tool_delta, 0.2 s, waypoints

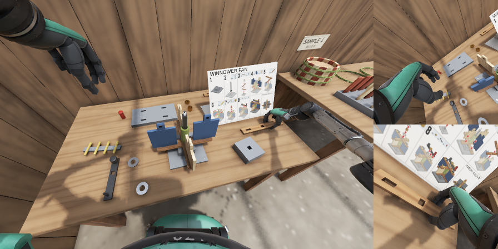R 476 545 476, 0 100 0, -27 0 96, 30, tips 15 23 124, 24 68 126, 6 68 125, -9 41 58, -21 40 53. L -220 160 272, 0 100 3, 22 3 -97, 29, tips 15 -25 125, 24 -69 125, 7 -69 125, -10 -40 66, -21 -39 60. Base. Head 1 42. Camera 561, 0 75 66, 100 0 0

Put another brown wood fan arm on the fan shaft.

R504500480499500500485t502521494i498488497m499489496r500501499l500500499 L501500500500500500500t500500500i500501500m500500500r500500500l500500499 B500500500
